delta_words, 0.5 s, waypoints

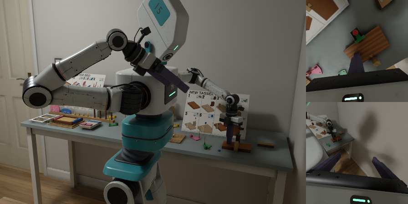R 80 166 936, 75 60 28, 37 -3 -93, 128. L 458 604 1499, 0 100 0, 65 0 -76, 0. Base. Camera 1435, 0 24 97, 100 -1 0

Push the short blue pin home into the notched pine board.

R right 1 L down 13 open 1 B500500500
